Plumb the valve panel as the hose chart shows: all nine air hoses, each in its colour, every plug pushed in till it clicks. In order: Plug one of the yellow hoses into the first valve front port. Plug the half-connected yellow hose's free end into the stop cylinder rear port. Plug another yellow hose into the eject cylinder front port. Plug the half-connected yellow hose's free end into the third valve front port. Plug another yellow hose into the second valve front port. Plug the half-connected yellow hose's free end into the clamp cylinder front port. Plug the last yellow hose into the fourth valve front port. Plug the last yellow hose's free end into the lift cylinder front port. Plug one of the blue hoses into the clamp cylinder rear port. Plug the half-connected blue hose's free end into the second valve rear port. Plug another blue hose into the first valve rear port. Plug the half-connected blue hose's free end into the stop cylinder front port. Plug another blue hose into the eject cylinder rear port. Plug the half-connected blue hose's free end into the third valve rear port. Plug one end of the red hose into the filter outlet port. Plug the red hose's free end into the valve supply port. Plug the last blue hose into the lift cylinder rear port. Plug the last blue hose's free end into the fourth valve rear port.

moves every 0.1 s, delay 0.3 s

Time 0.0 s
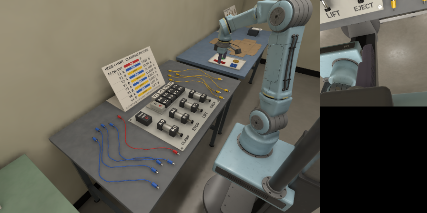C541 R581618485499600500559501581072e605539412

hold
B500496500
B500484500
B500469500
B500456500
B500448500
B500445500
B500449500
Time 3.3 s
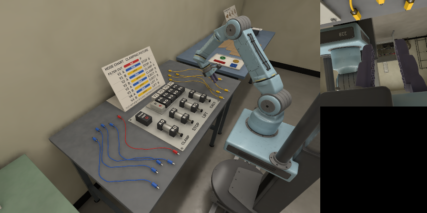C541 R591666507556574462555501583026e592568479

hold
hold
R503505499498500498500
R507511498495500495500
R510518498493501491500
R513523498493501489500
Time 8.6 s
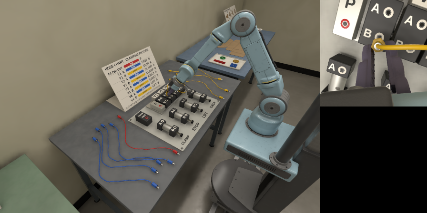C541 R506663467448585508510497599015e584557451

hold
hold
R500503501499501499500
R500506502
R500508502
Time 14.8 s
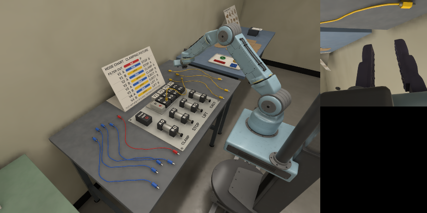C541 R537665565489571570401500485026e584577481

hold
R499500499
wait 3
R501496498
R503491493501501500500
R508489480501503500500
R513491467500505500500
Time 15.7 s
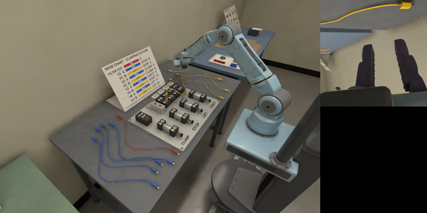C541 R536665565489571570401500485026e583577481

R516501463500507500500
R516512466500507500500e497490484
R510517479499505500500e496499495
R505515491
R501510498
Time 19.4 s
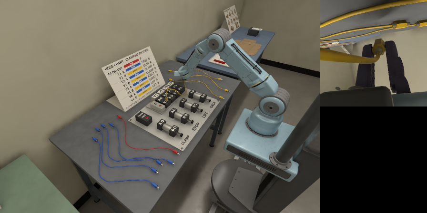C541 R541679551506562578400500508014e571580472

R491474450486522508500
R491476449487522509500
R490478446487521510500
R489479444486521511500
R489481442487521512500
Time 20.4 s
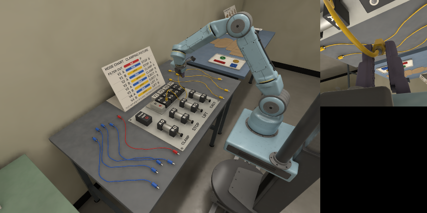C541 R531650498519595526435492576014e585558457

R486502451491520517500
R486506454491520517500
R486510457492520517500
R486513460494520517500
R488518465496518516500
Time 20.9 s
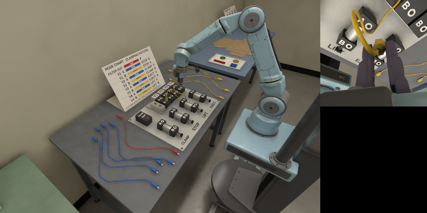C541 R524647469496600505469494595014e592551449

R490524470497515514500
R493530480498511511500
R495533488500507507500
R498526495500503504500
R500516498500501502500
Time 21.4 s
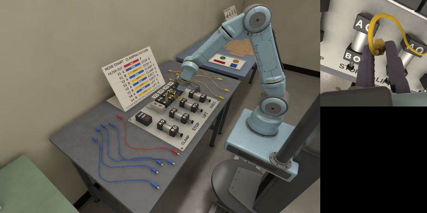C541 R518654450470595501501500600014e591549441

R501506501
R500502500
hold
hold
hold
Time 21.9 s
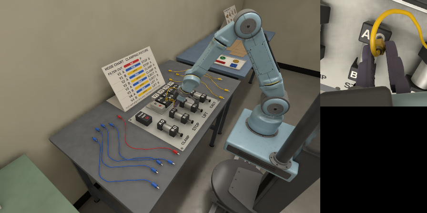C541 R516667445461592503510501599014e583553438

R500502500
R499505499
R499507499
R500507500
R501506500
R500505500
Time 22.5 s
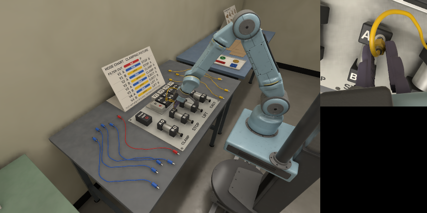C541 R516669445461592503510501600014e582553438

hold
hold
hold
R501507499
R501512499
R500514499
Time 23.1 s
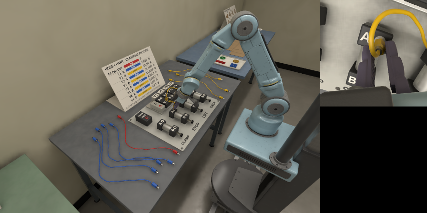C541 R516670445460592503510501600015e580554438

R500515499
hold
hold
R501506499
R501502499
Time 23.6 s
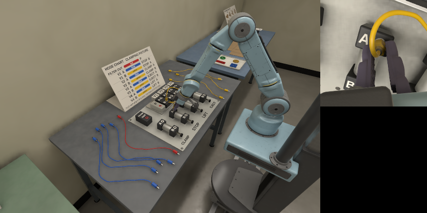C541 R516673445459591504510500600015e578556438

hold
hold
R501501498500500499511
R500501497
hold
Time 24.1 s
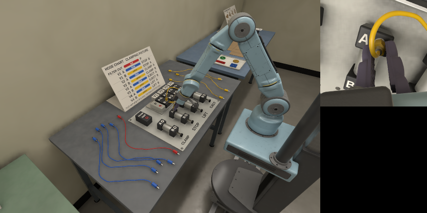C541 R516673445460592504510500600015e578556438

hold
hold
hold
hold
hold
R502494500
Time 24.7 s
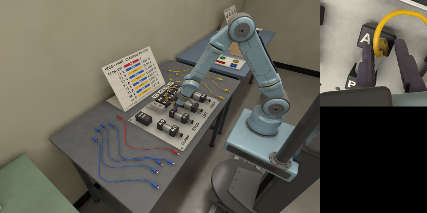C541 R516673444461592504510500600026e578556437

R505486499
R510472498
R513460499500501500500
R517453504500501498500
R521457511500502495500
R530474523500503490500
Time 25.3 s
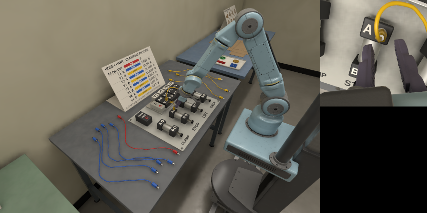C541 R518667444461592504510500599026e584552436

R539493532500504485500
R545508538499505482500
R548515540498506481500
R549515540496507480500
R549512540494509479500e497508526
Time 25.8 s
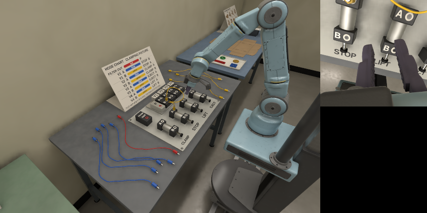C541 R535650455477597506516498599026e603543436

R549509540492510479500
R551507541490511478500
R550506540490510479500
R550507539490510480500
R549509539490510482500
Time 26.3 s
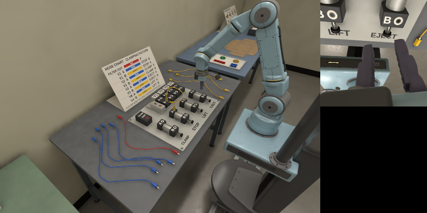C541 R561656476514599495530500595026e603546448

R549512538491509483500
R549516537492508483500
R546518535494507484500
R543521533494506485500
R536521528495505487500
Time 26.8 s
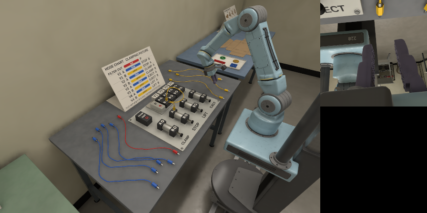C541 R585660495541588475546504588026e600555466

R524518518496503491500
R513514509498501495500
R505508503499500497500
hold
hold
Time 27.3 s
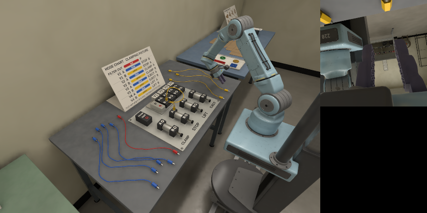C541 R606671511557572460556501583026e597569483

hold
R503505500499500498500
R506510499497500495500
R510518498494500492500
R512523497492500490500
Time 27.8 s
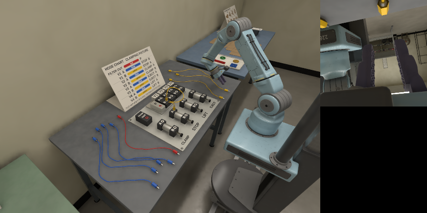C541 R607672511559570460556500583026e596572485

R510523498494500491500
R507519498496500494500
R505513498498500496500
R502509500499500498500
R500504500
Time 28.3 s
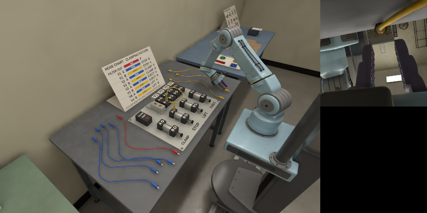C541 R612683510568556453556500583026e591583492

hold
hold
R500500500500500500474
hold
hold
hold
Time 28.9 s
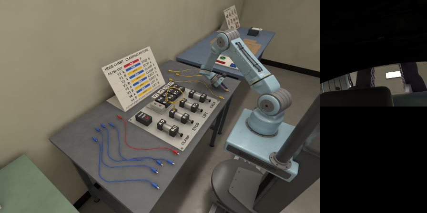C541 R613686510570553452556500583026e589588494

hold
hold
hold
hold
R500493500500500501500
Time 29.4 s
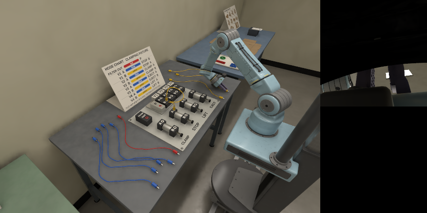C541 R613686510570553452556500583015e589588494

R499485499501499502500
R496475498504495506500
R491469497507490512500
R488468496509487517500
R486472496509485520500
R484475495508484521500
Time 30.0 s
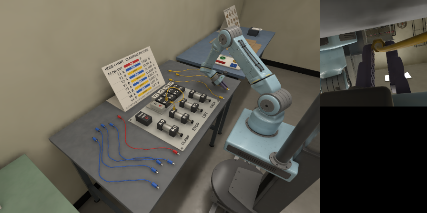C541 R612680510569558456554500584015e591581490

R483477494507484522500
R483479494505484522500
R482480494504484523500
R480481492503484523500
R479482491501484523500
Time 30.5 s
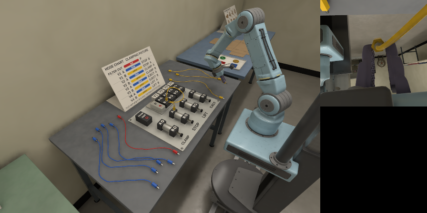C541 R605666508553583482530501595015e604557471

R476484490499484523500
R474486488498484523500
R471490484497484523500
R470496481496483523500
R470501478495483523500
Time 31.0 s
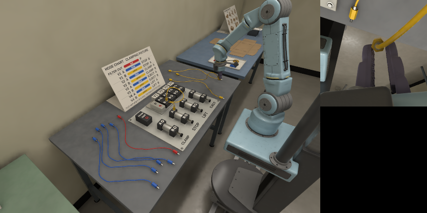C541 R593655503513599498496503600015e619545457

R472505476495483522500
R475511474495483522500e523510527
R476518475494483521500e526518541
R483525481494487516500
R488530486495490511500
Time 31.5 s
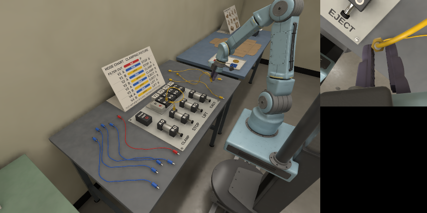C541 R578653492473596490464500593015e628543456

R494525492497494507500
R498517498
R500509499
hold
hold
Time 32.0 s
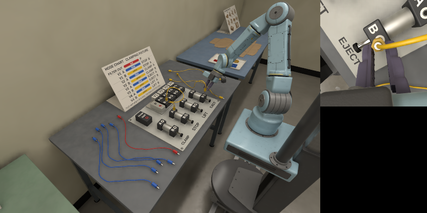C541 R569665483453585474444495583015e638555479

hold
R500500500500499500500
hold
R501502502500500499500
R501504503499500498500
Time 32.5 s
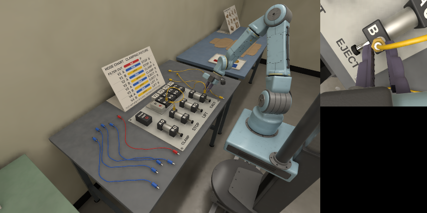C541 R569667483453584474444495583015e638557481

R500506502
R500507501
R500506500
R500505500
hold
